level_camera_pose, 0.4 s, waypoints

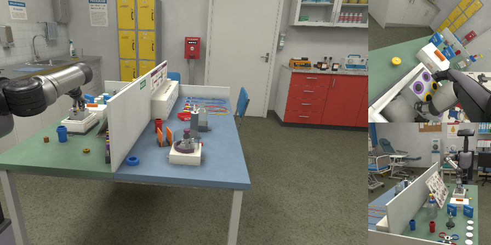R -580 460 1378, -8 100 -5, 9 6 99, 50, tips 13 9 104, 19 72 105, 5 72 105, -8 36 47. Base. Camera 560, 1 34 94, 100 -3 0
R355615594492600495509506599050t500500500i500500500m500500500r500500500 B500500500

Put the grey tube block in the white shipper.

R355618595492599493509508599036t502530493i500484498m501486497
